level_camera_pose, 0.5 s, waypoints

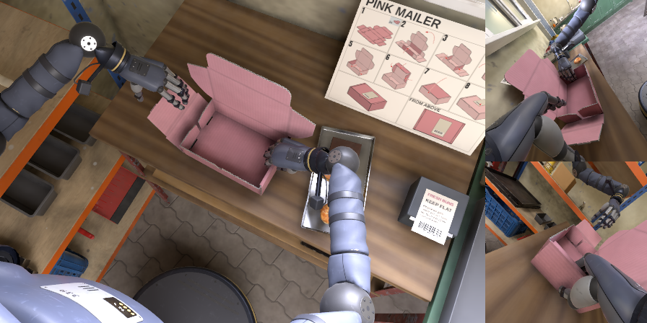R 36 955 368, -19 96 20, -91 -25 32, 3, tips 16 40 123, 21 59 125, 4 57 125, -12 56 121, -28 55 109. L -254 816 497, 8 100 -2, -97 9 24, 96, tips 15 13 123, 21 -102 125, 4 -106 125, -12 -107 122, -27 -101 104. Base. Camera 981, -5 93 37, 100 6 0
R509739342481596520409475532003t500500500i500500500m500500500r500500500l500500500 L437704374508600498403509524096t500500500i500500500m500500500r500500500l500500500 B500500500

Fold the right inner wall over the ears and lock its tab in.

R509739343480596520409475532000t500525489i499483493m500492496r500498499l500498499 L437705375508600498403508524096i500496498r500501500l499497498
